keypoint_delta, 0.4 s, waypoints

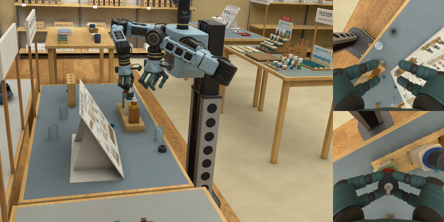R -174 600 1874, 12 99 1, -17 3 -98, 12, tips 19 -15 108, 19 14 108, -19 14 108, -19 -14 108. L -31 479 1504, 0 100 0, -56 0 -83, 33, tips 19 25 109, 19 -25 109, -19 -24 109, -19 25 109. Base. Camera 728, 2 35 94, 100 -5 0

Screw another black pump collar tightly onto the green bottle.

R504502510502500455478499500t500505497i500493496m500488490r500510493 L500500500498500497503500504t500500500i500500500m500500500r500500500 B500500500
